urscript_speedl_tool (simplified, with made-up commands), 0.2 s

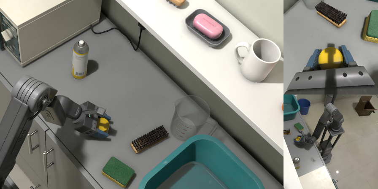R 93 1370 710, 81 59 -7, -9 0 -100, 56. Camera 1404, 14 84 53, 99 -16 0

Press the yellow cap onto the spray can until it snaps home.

speedl(in_tool([0.000, 0.000, 0.000, 0.00, 0.00, 0.00]), a=5)
rq_move(127)
